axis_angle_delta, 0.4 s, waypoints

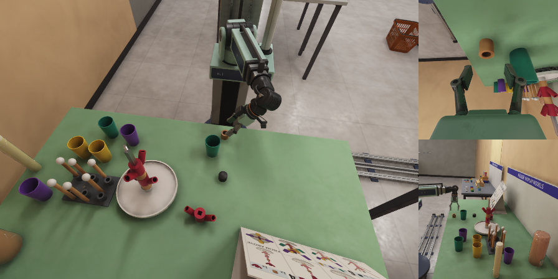R 524 11 82, 0 -57 -82, 100 0 1, 66. Base. Camera 1118 -15 815, -57 -6 -82, -13 99 2

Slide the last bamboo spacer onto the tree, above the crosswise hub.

position: -0.3 -1.7 -6.0; rotation: -1.00 0.07 -0.02 9.2
base: 0.0 0.0 0.0
